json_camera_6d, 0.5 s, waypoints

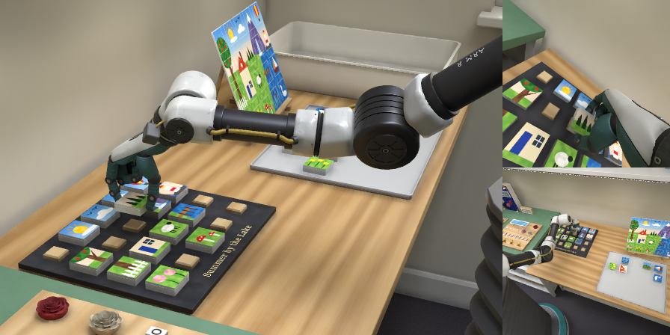R -202 55 1345, -2 91 42, -93 -17 33, 30, tips 15 16 124, 15 77 125, 7 45 64, -10 43 57, -22 42 52. Base. Camera 686, 3 -91 -42
{"arm": {"position": [-0.202, 0.055, 1.345], "rotation": [-0.368, 0.380, -0.849, -0.930, -0.173, 0.325], "gripper": 0.030, "thumb": [0.015, 0.016, 0.124], "index": [0.015, 0.077, 0.125], "middle": [0.007, 0.045, 0.064], "ring": [-0.010, 0.043, 0.057], "little": [-0.022, 0.042, 0.052]}, "base": [0.000, 0.000, 0.000]}

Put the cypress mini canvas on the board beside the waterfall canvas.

{"arm": {"position": [-0.205, 0.086, 1.360], "rotation": [-0.368, 0.380, -0.849, -0.930, -0.172, 0.326], "gripper": 0.014, "thumb": [0.016, 0.024, 0.123], "index": [0.016, 0.068, 0.124], "middle": [0.007, 0.045, 0.063], "ring": [-0.010, 0.043, 0.057], "little": [-0.022, 0.041, 0.051]}, "base": [0.000, 0.000, 0.000]}
